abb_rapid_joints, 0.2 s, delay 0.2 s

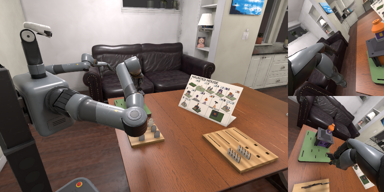R joints 38 76 -17 133 76 -74 31, 521 -177 291, 8 4 -100, 86 50 9, 0, tips 16 40 123, 24 55 125, 6 54 124, -13 42 57. L joints 32 81 -27 122 43 -59 56, 628 289 273, 34 0 -94, -94 0 -34, 96, tips 17 13 122, 29 -106 123, 6 -107 125, -18 -107 121. Torso joints 588. Base. Camera -151 -847 673, 68 61 -42, 67 -74 1
T_ROB_R: MoveAbsJ [38.0,75.9,-16.6,133.2,76.1,-73.7,30.7], vmax, fine, tool0;
T_ROB_R: g_MoveTo 0.0;
T_ROB_R: Set_thumb [16.4,39.8,122.5];
T_ROB_R: Set_index [24.2,55.1,124.7];
T_ROB_R: Set_middle [5.6,54.1,124.0];
T_ROB_R: Set_ring [-13.5,42.1,57.2];
T_ROB_L: MoveAbsJ [32.4,80.9,-26.6,122.4,43.0,-58.5,56.4], vmax, fine, tool0;
T_ROB_L: g_MoveTo 96.0;
T_ROB_L: Set_thumb [16.9,12.7,122.0];
T_ROB_L: Set_index [29.1,-106.0,123.5];
T_ROB_L: Set_middle [5.6,-106.9,124.6];
T_ROB_L: Set_ring [-18.0,-107.0,121.0];
Set_torso [587.6];
Set_base [0.0,0.0,0.0];

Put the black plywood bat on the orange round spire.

T_ROB_R: MoveAbsJ [63.9,58.8,-37.6,120.6,60.7,-87.6,50.7], vmax, fine, tool0;
T_ROB_R: Set_thumb [21.7,72.0,104.6];
T_ROB_R: Set_index [22.2,35.2,115.5];
T_ROB_R: Set_middle [5.6,37.2,114.2];
T_ROB_R: Set_ring [-13.2,41.3,57.7];
T_ROB_L: MoveAbsJ [32.0,80.8,-26.7,122.4,42.7,-58.2,56.5], vmax, fine, tool0;
Set_torso [590.4];
